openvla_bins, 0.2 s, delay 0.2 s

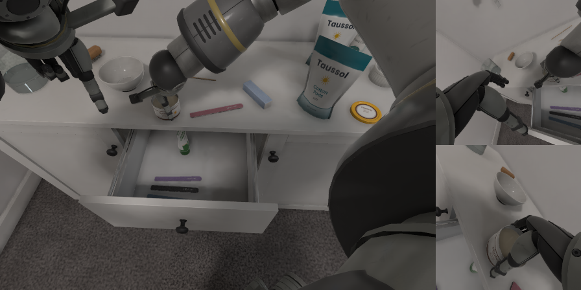R -147 -109 606, 0 56 83, -45 -74 50, 78, tips 12 -8 104, 18 86 105, 3 80 106, -11 77 102, -23 78 91. L -189 -86 323, 0 57 82, 60 66 -45, 81, tips 13 11 103, 20 -89 104, 5 -90 105, -8 -33 56, -18 -32 50. Camera 673, 0 -57 -82

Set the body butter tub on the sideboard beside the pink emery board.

128 128 128 128 128 128 255 129 126 128 128 129 128 128 133 128 128 132 128 128 130 127 128 128 128 128 128 128 255 128 128 128 128 128 128 128 128 128 128 128 128 128 128 128
